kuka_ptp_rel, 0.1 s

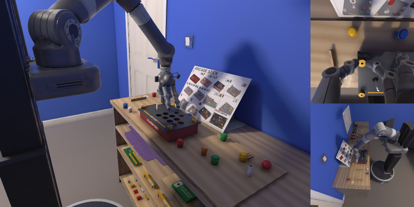R joints -41 56 -32 100 34 45 66, 588 159 94, -1 0 -100, -8 -100 0, 16, tips 0 -21 175, 30 99 175, 0 18 177, -30 97 176. Torso joints 870. Base. Camera -5 -688 477, 49 79 -36, 85 -53 1

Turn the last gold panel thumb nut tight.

PTP_REL {A1 -1.44, A2 0.77, A3 -1.69, A4 -0.02, A5 1.11, A6 0.97, A7 5.37}
GRIP(1.4)
SET_thumb({thumb_x 0.0, thumb_y -5.7, thumb_z 2.9})
SET_middle({middle_x 0.0, middle_y 8.4, middle_z 5.7})
